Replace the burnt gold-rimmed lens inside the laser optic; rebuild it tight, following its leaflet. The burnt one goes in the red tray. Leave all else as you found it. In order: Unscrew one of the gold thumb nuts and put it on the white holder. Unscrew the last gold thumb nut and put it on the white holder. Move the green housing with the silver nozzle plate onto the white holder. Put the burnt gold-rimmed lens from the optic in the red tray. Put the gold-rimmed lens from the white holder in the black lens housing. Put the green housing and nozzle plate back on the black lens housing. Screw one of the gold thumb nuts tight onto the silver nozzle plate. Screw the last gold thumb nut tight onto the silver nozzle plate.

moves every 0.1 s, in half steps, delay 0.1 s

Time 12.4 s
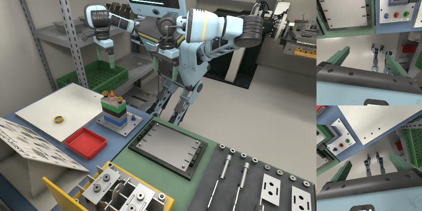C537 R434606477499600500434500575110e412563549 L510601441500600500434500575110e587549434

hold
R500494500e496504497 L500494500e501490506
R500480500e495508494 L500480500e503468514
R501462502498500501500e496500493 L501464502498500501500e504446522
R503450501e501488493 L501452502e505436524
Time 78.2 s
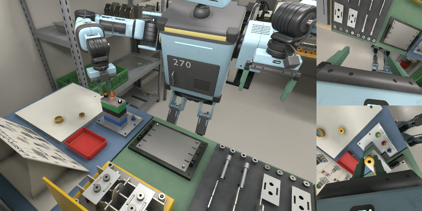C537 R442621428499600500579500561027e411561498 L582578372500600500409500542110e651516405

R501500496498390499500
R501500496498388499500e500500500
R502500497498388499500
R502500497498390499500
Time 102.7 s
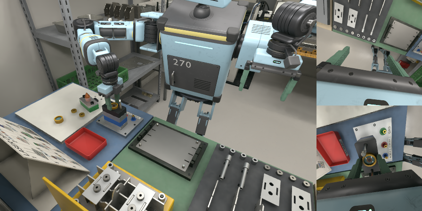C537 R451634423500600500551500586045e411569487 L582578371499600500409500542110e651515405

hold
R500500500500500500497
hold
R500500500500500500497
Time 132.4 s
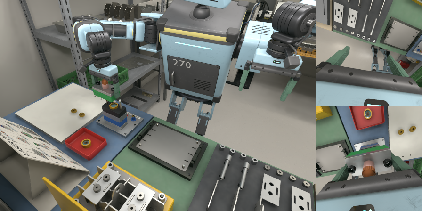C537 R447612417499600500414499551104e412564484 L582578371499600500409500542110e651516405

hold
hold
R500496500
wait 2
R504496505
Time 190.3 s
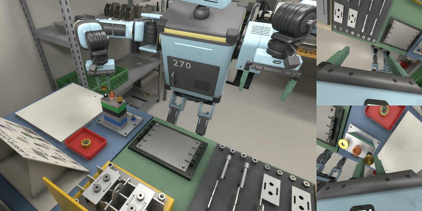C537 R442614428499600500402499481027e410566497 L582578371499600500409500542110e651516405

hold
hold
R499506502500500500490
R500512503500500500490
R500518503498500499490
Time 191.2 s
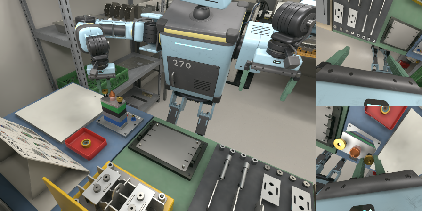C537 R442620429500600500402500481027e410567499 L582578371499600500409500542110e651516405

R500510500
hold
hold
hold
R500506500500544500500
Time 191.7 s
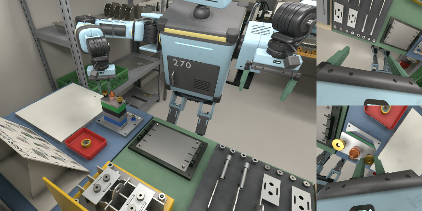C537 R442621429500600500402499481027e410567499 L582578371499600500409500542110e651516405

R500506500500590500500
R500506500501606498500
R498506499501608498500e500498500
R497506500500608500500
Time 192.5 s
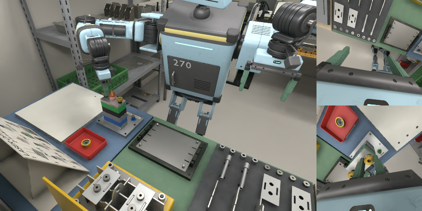C537 R442621428500600500467500595027e410568498 L582578371499600500409500542110e651516405

R495506504502608501500
R495506504501608498500
R495506504500608500500e500498503
R495506506503608500500
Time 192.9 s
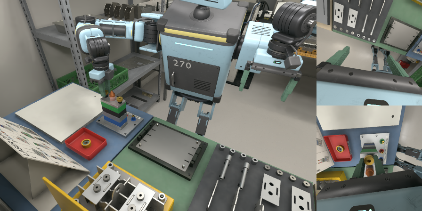C537 R442621428500600499546501589027e410567498 L582578371499600500409500542110e651516405

R495506506503608500500
R495506506503608500500e500496503
R497506508503608500500
R497506508503608500500
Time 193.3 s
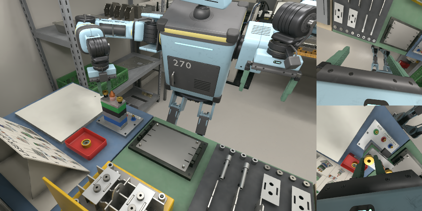C537 R442621428500600498596501529027e410567498 L582578371499600500409500542110e651516405

R498506509504606498500
R498504509504606498500e500500500
R501502508503608500500e500494500
R501502508503608500500
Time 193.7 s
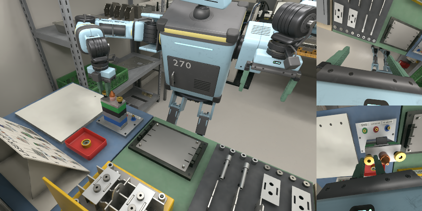C537 R442621428499600499587500451027e410566498 L582579371500600500409500542110e651516405

R501500508502608497500
R502500507501608498500
R502498507501606498500e500494503
R504496505501606498500
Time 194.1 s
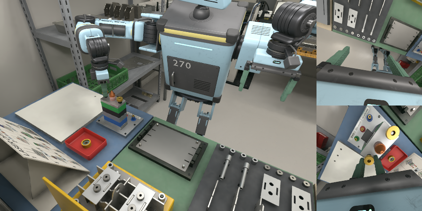C537 R441621428499600499524499403027e410566498 L582578371499600500409500542110e651516405

R504496505501606498500
R502494504501608498500
R502494504501600498500e501496498
R503494502501562498500
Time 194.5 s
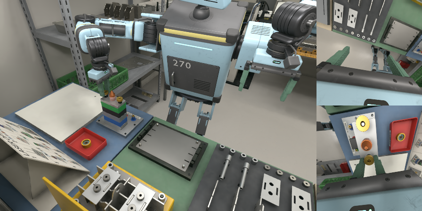C537 R441621428499600500448499415027e410566498 L582578371499600500409500542110e651516405

R502494501501522498500
hold
hold
R503494500500498500510
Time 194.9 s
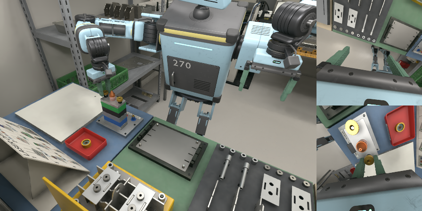C537 R442621428499600500433499426027e410566498 L582578371499600500409500542110e651516405

R502494497500490500506
R502494497501452498500
R500500500501414498500
R500502500500398500500e500498500
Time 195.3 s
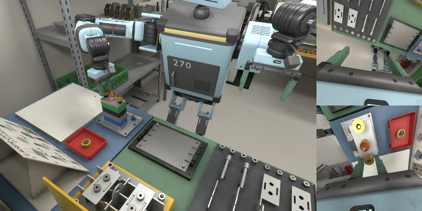C537 R442620428500600500454500411033e410565498 L582578371499600500409500542110e651516405

R500502500500396500500
R500500500500394500500
R500502500500394500500
R500500500500394500500e500498500
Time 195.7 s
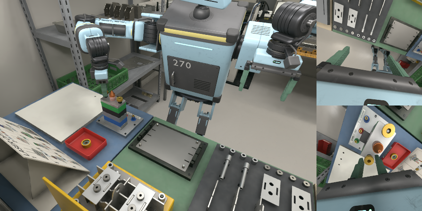C537 R442620428500600500531500405033e410566498 L582578371499600500409500542110e651516405

R500502500500394500500
R500500500498394499500
R500500500498394499500
R500500500499394502500e500500500
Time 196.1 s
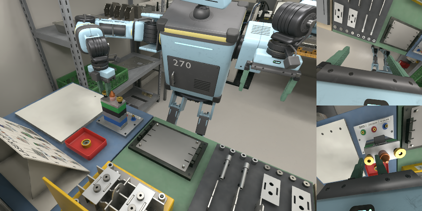C537 R442620428500600500590500457033e410566498 L582578371499600500409500542110e651516405

R500500500499394502500
R500500500500394500500
R500502500500394500500e500498500
R500502500500394500500
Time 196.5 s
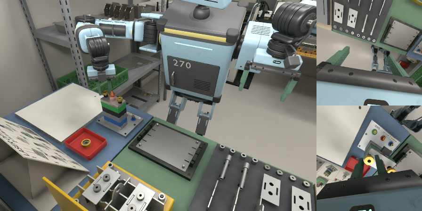C537 R442620428499600500594501535033e410567498 L582578371499600500409500542110e651516405

R500500500500394500500
R500500500500394500500
R500500500500396500500e500498500
R500500500500396500500
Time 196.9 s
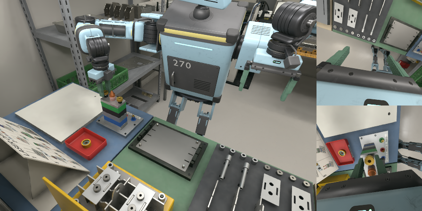C537 R442620428499600500540500592033e410567498 L582578371499600500409500542110e651516405

R500500500500394500500
R500500500500394500500e500500500
R500500500500394500500
R500500500500394500500
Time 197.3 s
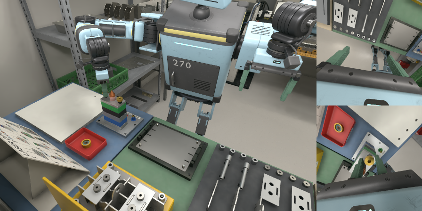C537 R442620428499600500462500592033e410567498 L582578371499600500409500542110e651516405

R500502500500394500500e500500500
R500500500500394500500
R500500500500394500500
R500502500500394500500
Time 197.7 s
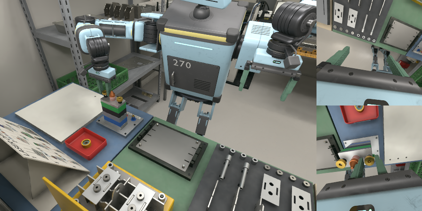C537 R442621428499600500407499536033e410567498 L582578371499600500409500542110e651516405

R500500500500402500500e500498500
R500500500500440500500
R500500500500486500467
R500500500500542500500
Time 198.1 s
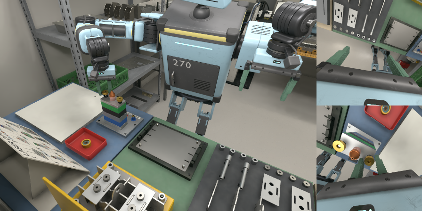C537 R442621428500600500402499480032e410567498 L582578371499600500409500542110e651516405

R500500500500586500500
R500500500500604500500e500496500
R500500500500606500500
R500500500500606500500
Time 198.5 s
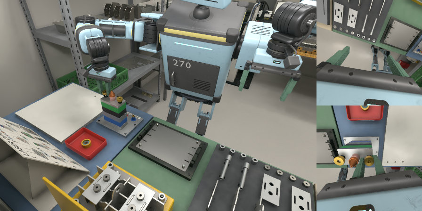C537 R442621428499600500409500542026e410567498 L582579371500600500409500542110e651516405

R500500500500606500500
R500500500500606500500e501492498
R500500500501606498500
R500500500501606498500
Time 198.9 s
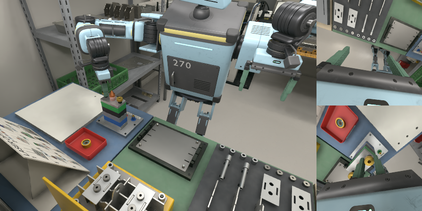C537 R442621428499600500467500594026e410567498 L582578371499600500409500542110e651516405

R500500500500606500500
R500500500500606500500
R500500500500606500500e501496498
R501500498500606500500
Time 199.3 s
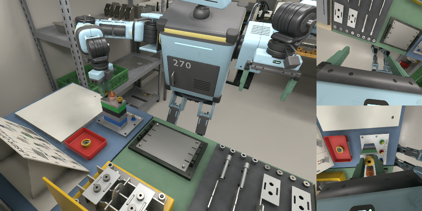C537 R442621428500600500545500589026e410567498 L582578371499600500409500542110e651516405

R501500498500606500500
R501500498500606500500
R501500498500606500500e500494500
R500500500501606498500
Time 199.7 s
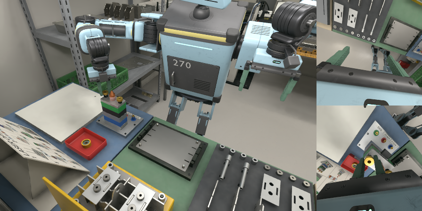C537 R442621428499600499596501529026e410567498 L582578371499600500409500542110e651516405

R498500499501606498500
R498500499500606500500
R498500499500606500500e501494498
R498500499500608500500
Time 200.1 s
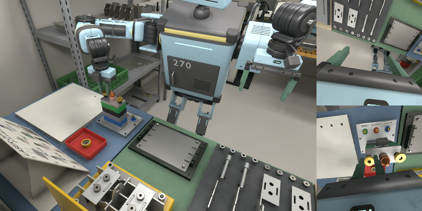C537 R442621428499600500587500451026e410567498 L582578371499600500409500542110e651516405

R498500499500608500500
R498500499500606500500
R498500499500606500500e500496500
R498500499500606500500
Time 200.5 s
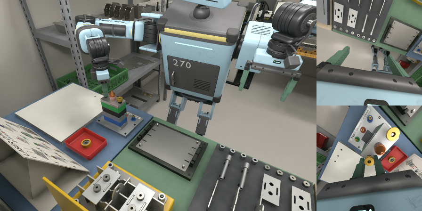C537 R442621428500600500524500403026e410566498 L582578371499600500409500542110e651516405

R498500499500606500500
R498500499500606500500
R498500499500600500500e501492498
R498500499500562500500
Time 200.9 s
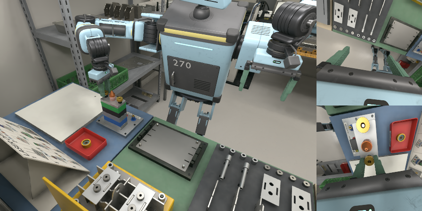C537 R442621428499600500447499415026e410566498 L582578371499600500409500542110e651516405

hold
hold
R500500500500500500500
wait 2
R500500500500454500510
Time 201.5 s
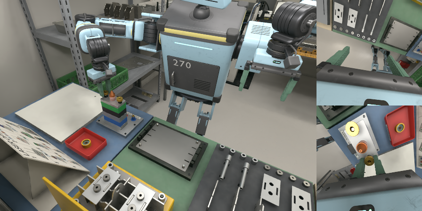C537 R442621428499600500433499426026e410565498 L582578371499600500409500542110e651516405

R500500500500410500506
R500500500500394500500
R498500499500394500500
R500500500500394500500e500496500
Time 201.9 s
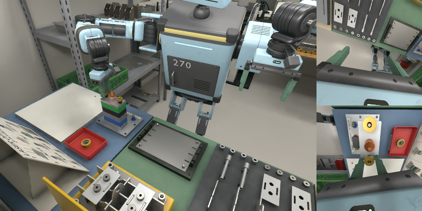C537 R442621428500600500480499402032e410566498 L582578371499600500409500542110e651516405

R500500500500394500500
R500500500500394500500
R500500500500394500500
R500500500500394500500e500498500
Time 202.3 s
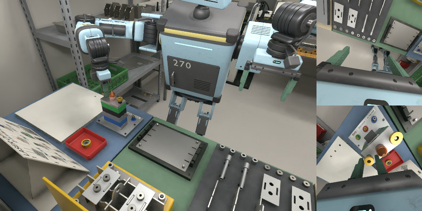C537 R442621428500600500557500418032e410566498 L582578371499600500409500542110e651516405

R500500500500394500500
R500500500500394500500
R500502500500394500500
R500500500498394499500e499500504
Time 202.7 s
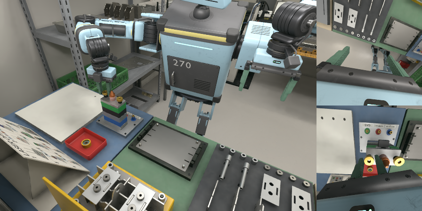C537 R442621428500600500599501484032e410567497 L582578371499600500409500542110e651516405

R500500500498394499500
R500500500500394500500
R500500500499394502500e501496498
R500500500500394500500
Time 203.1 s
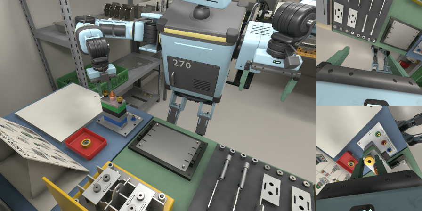C537 R442621428500600500579500561032e410567498 L582578371499600500409500542110e651516405

R500498500500392500500
R500500500500392500500
R499500502500394500500
R500500500500396500500e500498500
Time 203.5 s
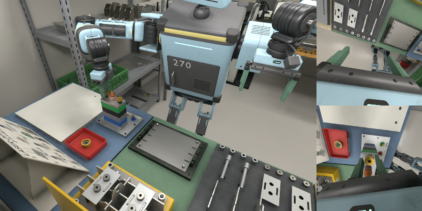C537 R442621428499600500510500599032e410567498 L582578371499600500409500542110e651516405

R500500500500394500500
R500500500500394500500
R500502500500394500500e500500500
R500500500500394500500
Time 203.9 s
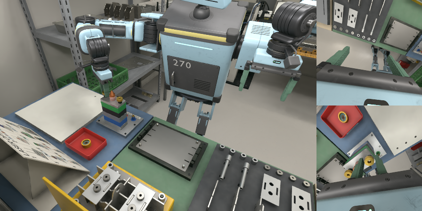C537 R442621428499600500435500576032e410568498 L582578371499600500409500542110e651516405

R500498500500394500500
R500500500500394500500
R500500500500400500500e500496500
R502500501500438500500
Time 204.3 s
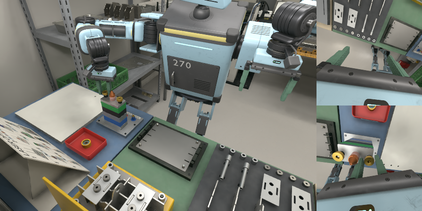C537 R442621428499600500400499506032e410568498 L582578371499600500409500542110e651516405

R502500501500486500468
R500500500500542500500
R500500500500586500500
R500500500500604500500
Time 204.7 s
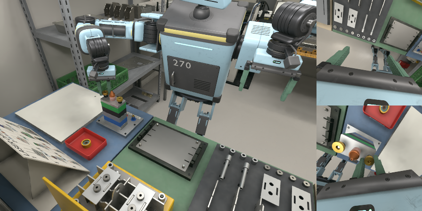C537 R442621428499600500400499493027e410568498 L582578371499600500409500542110e651516405

R500500500501606498500e500496500
R500500500501606498500
R500500500500606500500
R500500500500606500500
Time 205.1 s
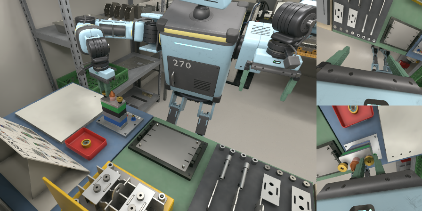C537 R442621428500600500425500566026e410567498 L582578371499600500409500542110e651516405

R500500500500608500500e501496498
R500500500500606500500
R500500500500606500500
R500500500500606500500e501494498
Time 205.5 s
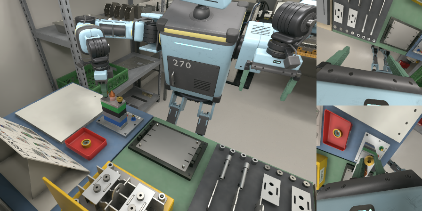C537 R442621428500600500496500600026e410567498 L582578371499600500409500542110e651516405

R500500500500606500500
R500500500500606500500
R500500500501606498500
R500500500501606498500
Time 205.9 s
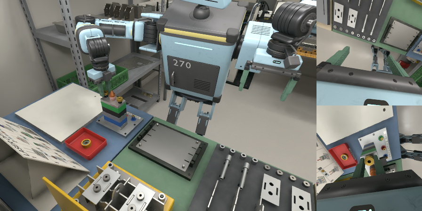C537 R442621428499600499569501572026e410567498 L582578371499600500409500542110e651516405

R500500500500608500500e501494498
R500500500500606500500
R501500498501606498500
R501500498501606498500
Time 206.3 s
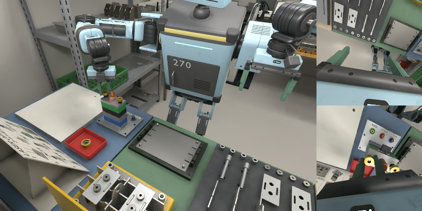C537 R442621428499600500600501499026e410566498 L582578371499600500409500542110e651516405

R500500500500606500500e500496500
R500500500500606500500
R500500500500606500500
R500500500500606500500e501498498
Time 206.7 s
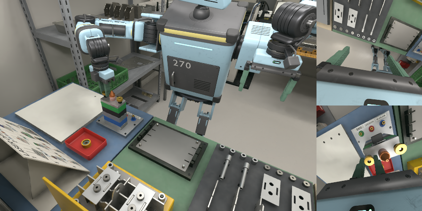C537 R442621428500600500569500427026e410566498 L582579371500600500409500542110e651516405

R500500500500608500500
R500500500500608500500
R500500500500606500500e501494498
R500500500500606500500
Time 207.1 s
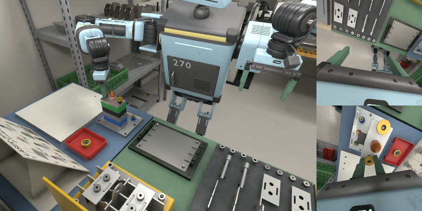C537 R442621428500600500494500400026e410566498 L582578371499600500409500542110e651516405

R500500500500598500500
R500500500500562500500
hold
hold
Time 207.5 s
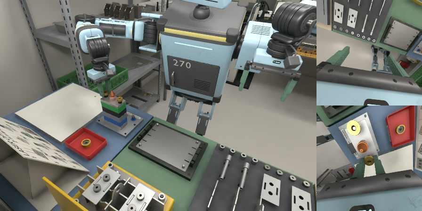C537 R442621428499600500436499423026e410566498 L582578371499600500409500542110e651516405

hold
R500500500500456500510
R500500500500410500506e500496500
R500500500500394500500
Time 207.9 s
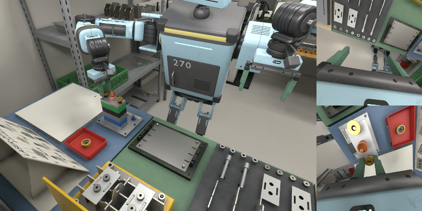C537 R442621428499600500443499418026e410566498 L582578371499600500409500542110e651516405

R500500500500394500500
R500500500500394500500
R500500500500394500500
R500502500500394500500e500496500
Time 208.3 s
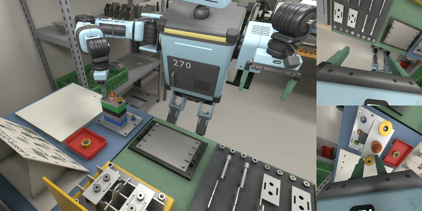C537 R442621428500600500520500402032e410566498 L582578371499600500409500542110e651516405

R500500500500394500500
R500498500500394500500
R500500500500394500500
R500502500500392500500e500500500
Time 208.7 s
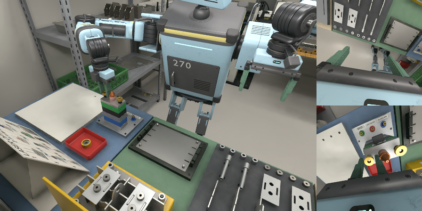C537 R442621428500600500585500447032e410566498 L582578371499600500409500542110e651516405

R500500500500394500500
R500498500498394499500
R500502500498394499500
R500500500500394500500e500496500
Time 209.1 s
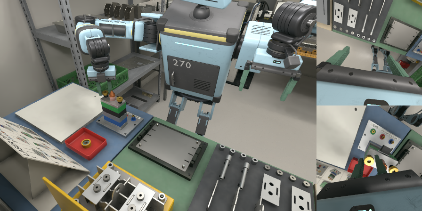C537 R442621428500600500597500525032e410567498 L582578371499600500409500542110e651516405

R500500500500394500500
R500500500500394500500
R500502500500394500500
R500500500500394500500e499500502
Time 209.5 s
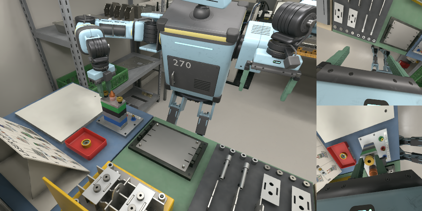C537 R442621428500600500549500587032e410567498 L582578371499600500409500542110e651516405

R500498500498394499500
R500498500498394499500
R500500500500394500500e500498500
R500502500499394502500
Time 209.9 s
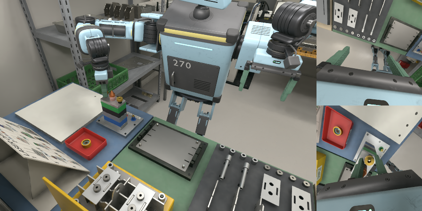C537 R442621428500600500471500596032e410568498 L582578371499600500409500542110e651516405

R501500498499394502500
R500502500500394500500
R500500500500394500500e500496500
R500500500500394500500
